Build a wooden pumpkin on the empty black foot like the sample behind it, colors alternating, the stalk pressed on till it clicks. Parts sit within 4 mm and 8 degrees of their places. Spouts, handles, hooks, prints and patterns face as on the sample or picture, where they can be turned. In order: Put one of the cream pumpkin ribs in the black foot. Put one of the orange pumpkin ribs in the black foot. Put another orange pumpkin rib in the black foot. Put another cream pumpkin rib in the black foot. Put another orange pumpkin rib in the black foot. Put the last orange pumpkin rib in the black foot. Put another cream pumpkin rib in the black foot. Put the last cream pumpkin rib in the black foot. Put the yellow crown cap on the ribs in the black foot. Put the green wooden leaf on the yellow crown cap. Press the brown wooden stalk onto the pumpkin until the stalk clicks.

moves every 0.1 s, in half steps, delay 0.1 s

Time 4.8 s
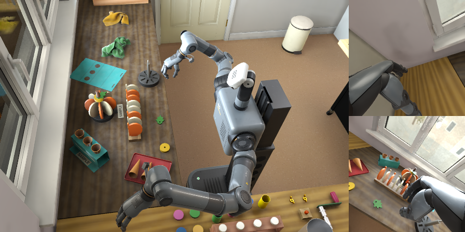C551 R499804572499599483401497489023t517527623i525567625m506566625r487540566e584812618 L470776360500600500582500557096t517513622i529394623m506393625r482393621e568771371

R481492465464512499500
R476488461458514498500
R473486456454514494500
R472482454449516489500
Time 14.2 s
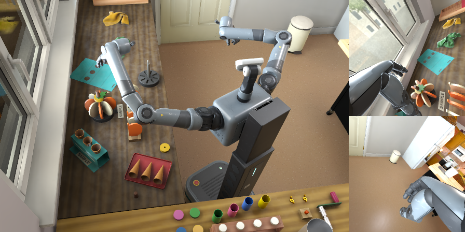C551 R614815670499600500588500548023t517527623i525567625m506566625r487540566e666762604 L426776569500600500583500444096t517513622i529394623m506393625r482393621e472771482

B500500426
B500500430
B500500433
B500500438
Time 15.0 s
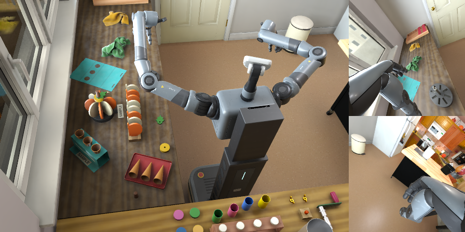C551 R678815652499600500599501512023t517527623i525567625m506566625r487540566e702762571 L466776629500600500556500417096t517513622i529394623m506393625r482393621e475771531

B500500464
R498500501 B500500469
R498500501 B500500476
L497500499 B500500482
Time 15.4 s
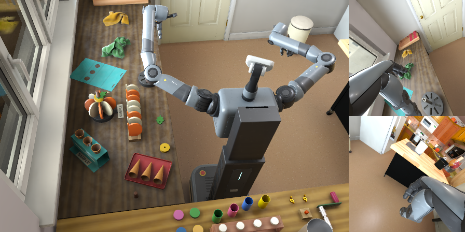C551 R692815643499600500600500502023t517527623i525567625m506566625r487540566e708762561 L480776642500600500547500412096t517513622i529394623m506393625r482393621e479771543

L496500498 B500500488
R497498499 B500500494
B505500499
R498500501 B518500500
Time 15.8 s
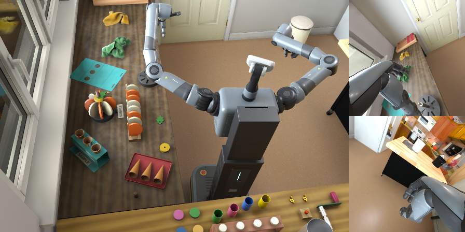C551 R696815641500600501600500499023t517527623i525567625m506566625r487540566e710762559 L483776644500600500545500411096t517513622i529394623m506393625r482393621e480771546

B533500500
B542500501
B543500501
B536500500
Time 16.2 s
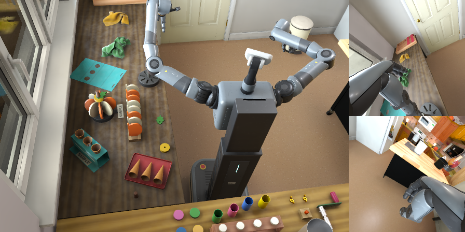C551 R695816660500600500600500500023t517527623i525567625m506566625r487540566e709762576 L482777662500600500545500411096t517513622i529394623m506393625r482393621e480771563

B522500500
B507500501
B499500505
B498500512
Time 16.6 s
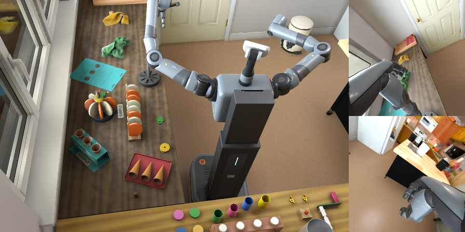C551 R694816665500600500600500500023t517527623i525567625m506566625r487540566e709762582 L482776667500600500545500411096t517513622i529394623m506393625r482393621e479771568

B499500519
B500500526
R496506509499498498500 L495508510 B501500531
B501500536
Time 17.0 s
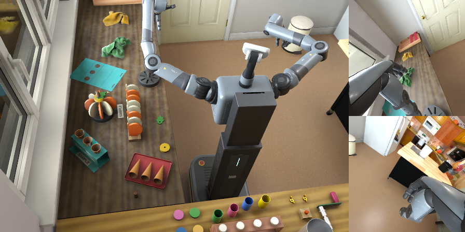C551 R683816672500600500600500508023t517527623i525567625m506566625r487540566e704762590 L471776658500600500552500414096t517513622i529394623m506393625r482393621e476771559

R499494494 B500500541
R500496496 B500500547
L499500498500498500500 B500500552
R498502504 L498502501 B500500557
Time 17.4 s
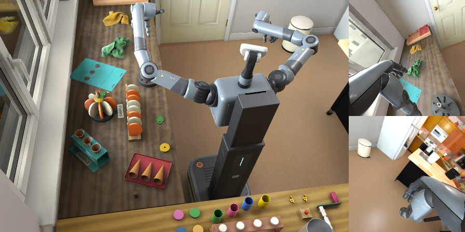C551 R661815681500600501598500522023t517527623i525567625m506566625r487540566e693762604 L453776637500600500564500423096t517513622i529394623m506393625r482393621e472771541

B500500561
B500500566
L500498496 B500500570
B500500573
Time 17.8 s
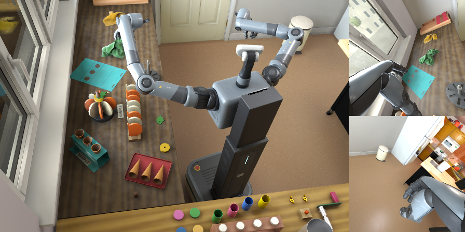C551 R627815691500600500591500541023t517527623i525567625m506566625r487540566e674762621 L432776606500600500578500438096t517513622i529394623m506393625r482393621e470771515

B500500575
B500500578
B500500581
R499498498 B500500583
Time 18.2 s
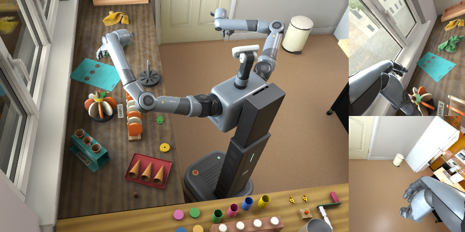C551 R580816692500600500577500564023t517527623i525567625m506566625r487540566e648762636 L415776558500600500592500461096t517513622i529394623m506393625r482393621e475771485

B500500584
L501500497 B500500584
B500500584
B500500584
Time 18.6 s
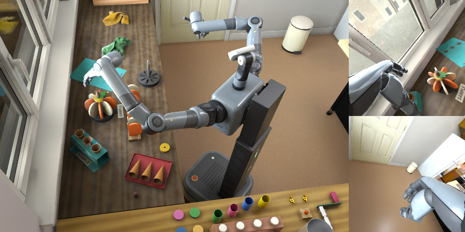C551 R537815681500600500558500581023t517527623i525567625m506566625r487540566e616762644 L411776510500600500599500485096t517513622i529394623m506393625r482393621e488771454

B500500584
B500500583
B500500580
B500500578
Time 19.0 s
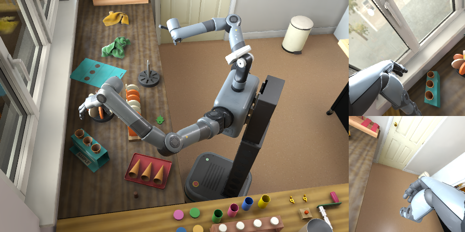C551 R502815663500600500539500592023t517527623i525567625m506566625r487540566e584762644 L418776468500600500600500507096t517513622i529394623m506393625r482393621e508771428

B500500575
L501498502 B500500573
B500500569
B500500565
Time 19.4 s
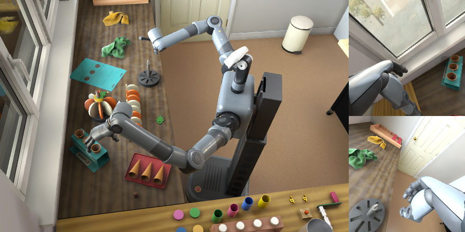C551 R473815638500600500517500598023t517527623i525567625m506566625r487540566e557762638 L434776429500600500596500530096t517513622i529394623m506393625r482393621e530771410

B500500560
B500500556
R502500503 B500500551
L499500503 B500500546
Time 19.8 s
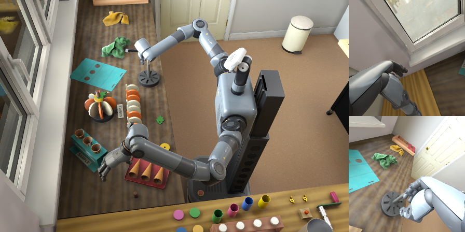C551 R454815614500600500500500600023t517527623i525567625m506566625r487540566e537762629 L452776402500600500589500546096t517513622i529394623m506393625r482393621e551771399

B500500540
B500500534
R501500502 L499498503 B500500528
B500500523
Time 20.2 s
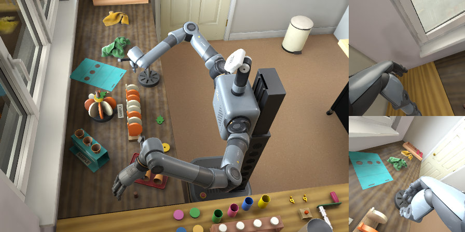C551 R444815596500600500488500599023t517527623i525567625m506566625r487540566e525762621 L467776385500600500583500556096t517513622i529394623m506393625r482393621e564771395

B500500517
R502500503 L499500503 B500500511
L498500501500502500500
hold
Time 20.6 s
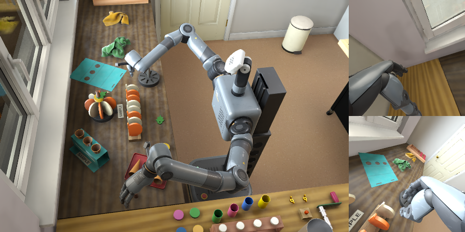C551 R442815592500600500485500599023t517527623i525567625m506566625r487540566e522762619 L471776382500600500582500558096t517513622i529394623m506393625r482393621e568771394

hold
hold
hold
hold
R500492500
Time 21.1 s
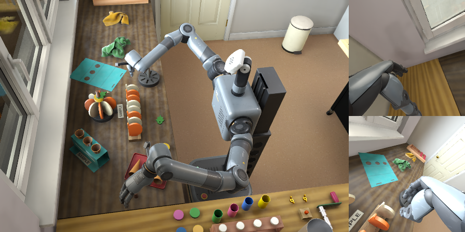C551 R442815593500600500485500599023t517527623i525567625m506566625r487540566e522762619 L470776382500600500582500558096t517513622i529394623m506393625r482393621e568771394

R500482500
R500472500
R501474502
R501504502
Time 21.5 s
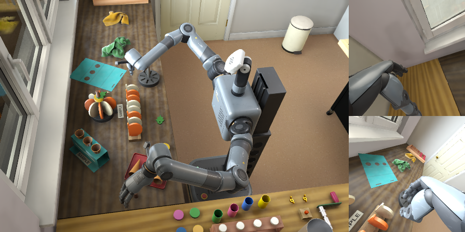C551 R442811593499600500485500599023t517527623i525567625m506566625r487540566e522761619 L470776382500600500582500558096t517513622i529394623m506393625r482393621e568771394

R501542502
R501574502
R501592502500502500500
R501592502e490520499
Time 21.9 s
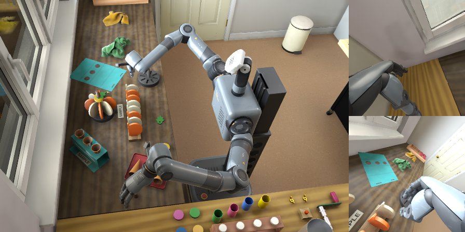C551 R442825593500600500486500599023t517527623i525567625m506566625r487540566e521765619 L470776382500600500582500558096t517513622i529394623m506393625r482393621e568771394

R501580502e489516497
R502554499
R502532499
R501514502
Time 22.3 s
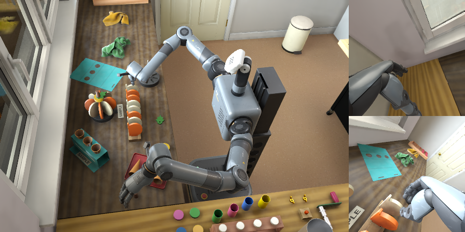C551 R442837593500600500486500599023t517527623i525567625m506566625r487540566e519768619 L470776382500600500582500558096t517513622i529394623m506393625r482393621e568771394

R500504500
hold
hold
hold
hold
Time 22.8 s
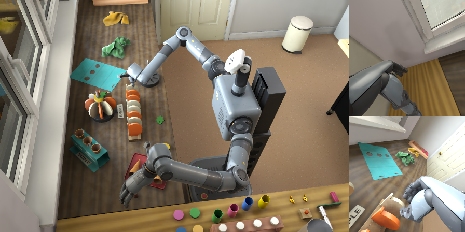C551 R443838593500600500486500599023t517527623i525567625m506566625r487540566e519768619 L470776382500600500582500558096t517513622i529394623m506393625r482393621e568771394

R500502504
R500508507
R501518509502500499500
R501524509
R500532504
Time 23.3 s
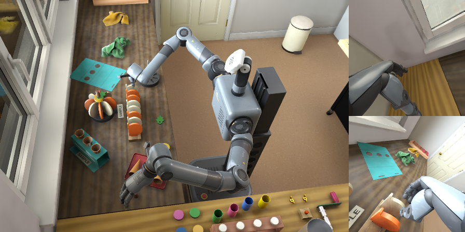C551 R443842595500600501486499599023t517527623i525567625m506566625r487540566e519769619 L470776382500600500582500558096t517513622i529394623m506393625r482393621e568771394

R501534502t500502500i500498500m500497500
R500530500t500505500i500495500m500495500
R500522500m500495500
R500510500t500504500i500495500m500495500
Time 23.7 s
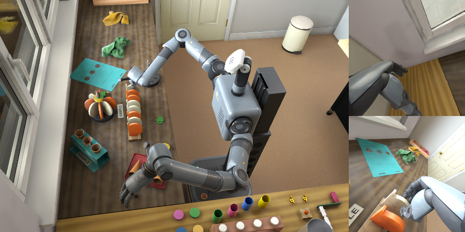C551 R443848595500600501486499599016t517530623i525563625m506563625r487540566e518772619 L470776382500600500582500558096t517513622i529394623m506393625r482393621e568771394

Rt500504500i500495500m500495500
Rt500504500i500495500m500495500
Rt500504500i500495500m500495500
Rt501505499i500497499m500497499
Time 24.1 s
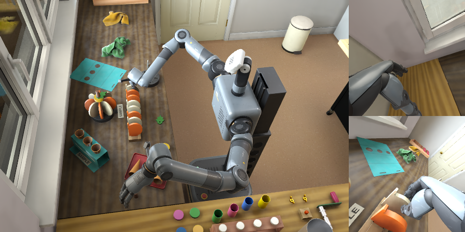C551 R443849595500600501486499599008t517533624i525558625m506558625r487540566e518772619 L470776382500600500582500558096t517513622i529394623m506393625r482393621e568771394

Rt502519493i499491496m500492495r500500498
Rt504532485i499485493m500486491r500500497
Rt505535482i499483492m500484491r500500497
Ri499482492m500483491r500500497
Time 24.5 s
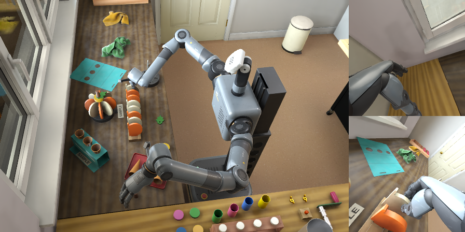C551 R443849595500600501486499599004t517536623i524557624m506556624r487540564e518772619 L470776382500600500582500558096t517513622i529394623m506393625r482393621e568771394

R500492500r500500497
R500482500t505533483r500500497
R503464501500498500500r500500497
R508448502
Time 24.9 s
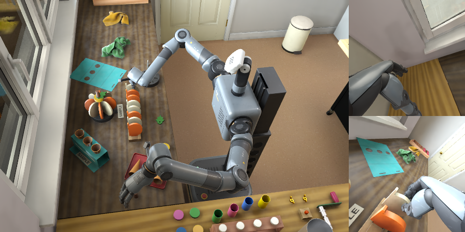C551 R443846595500600501485499599004t517537623i524558624m506557624r487540560e519771619 L470776382500600500582500558096t517513622i529394623m506393625r482393621e568771394

R527438509500496500500i498481492r500501498
R549436519500492500500e554472534
R573440530500486500500
R591448537500484500500r500501498
